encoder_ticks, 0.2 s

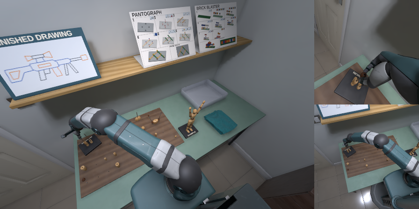R joints -36 66 63 20 21, 632 442 175, -18 13 -97, 94 32 -13, 7, tips 15 31 125, 16 63 126, 6 44 67. Torso joints 755. Base. Head -28 47. Camera 10 136 947, 61 -32 -73, -46 -89 0
1643,2797,2766,2275,2283,7,15,31,125,16,63,126,6,44,67,755,0,0,2048,1735,2581

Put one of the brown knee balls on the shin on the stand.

1644,2833,2747,2260,2294,0,16,37,123,16,57,124,6,44,67,755,0,0,2048,1735,2581
